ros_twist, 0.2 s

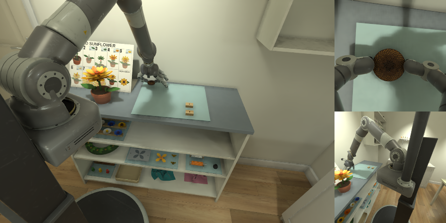R 754 72 45, 40 13 -91, 38 -92 4, 42, tips 0 -36 159, 30 102 173, 0 30 160, -30 104 172. Base. Camera -149 -453 608, 72 31 -62, 44 -90 5

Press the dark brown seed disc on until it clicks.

twist: {linear: {x: 0.000, y: 0.000, z: 0.071}, angular: {x: 0.00, y: 0.00, z: 0.00}}
gripper: {position: 0.028}
thumb: {thumb_x: 0.000, thumb_y: 0.000, thumb_z: 0.000}
index: {index_x: 0.000, index_y: 0.000, index_z: 0.000}
middle: {middle_x: 0.000, middle_y: 0.000, middle_z: 0.000}
ring: {ring_x: 0.000, ring_y: -0.019, ring_z: 0.007}
cmd_vel: {linear: {x: 0.000, y: 0.000}, angular: {z: 0.00}}
